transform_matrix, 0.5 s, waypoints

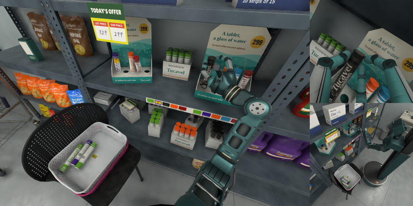R 670 -148 596, 97 14 20, 12 -99 8, 26, tips 0 -36 157, 14 8 153, -9 5 152. Base. Head 9 43. Camera 113 13 851, 73 12 -68, 16 -99 0
matrix: -0.212 0.124 0.969 0.670 0.055 -0.989 0.139 -0.148 0.976 0.083 0.203 0.596; gripper: 0.026; thumb: 0.000 -0.036 0.157; index: 0.014 0.008 0.153; middle: -0.009 0.005 0.152
base: 0.000 0.000 0.000
head: 0.161 0.742

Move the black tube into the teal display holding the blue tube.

matrix: -0.211 0.121 0.970 0.681 0.056 -0.989 0.135 -0.150 0.976 0.083 0.202 0.586; gripper: 0.023; thumb: 0.000 -0.034 0.156; middle: -0.008 0.004 0.151
